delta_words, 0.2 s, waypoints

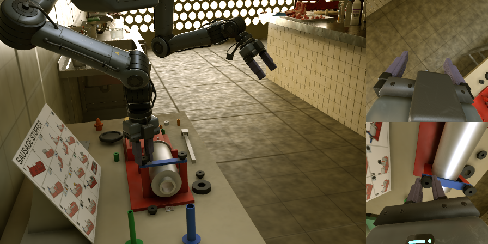R -134 499 984, 0 100 -1, 81 0 58, 27. L 308 354 1397, 57 77 -30, -57 10 -81, 94. Base. Camera 643, -1 37 93, 100 4 0

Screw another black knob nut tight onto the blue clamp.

R left 1 up 1 away 1 cw 16 open 12 L right 0 B500500500
